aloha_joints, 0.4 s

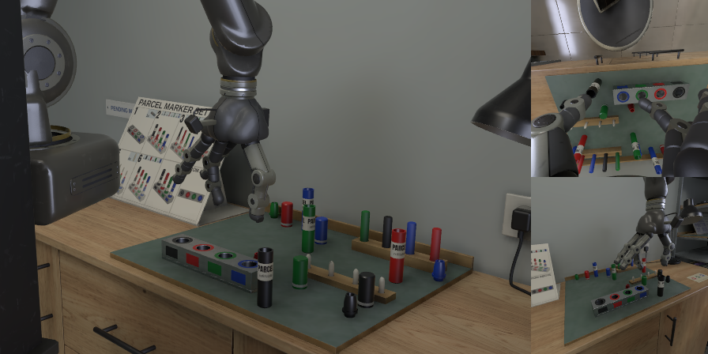R joints 28 14 -8 138 1 33 -111, 350 -192 188, 2 4 -100, 52 85 4, 81, tips 0 -61 176, 30 124 157, 0 44 178, -30 124 157. Torso joints 861. Base. Camera -653 -564 480, 93 29 -23, 31 -95 2
[0.484, 0.241, -0.144, 2.414, 0.010, 0.582, -1.934, 0.53, 0.000, -0.061, 0.176, 0.030, 0.124, 0.157, 0.000, 0.044, 0.178, -0.030, 0.124, 0.157, 0.861, 0.000, 0.000, 0.000]

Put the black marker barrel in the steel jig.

[0.654, 0.360, -0.108, 2.366, 0.070, 0.510, -2.183, 0.37, 0.000, -0.044, 0.176, 0.030, 0.124, 0.157, 0.000, 0.033, 0.178, -0.030, 0.124, 0.157, 0.861, 0.000, 0.000, 0.000]
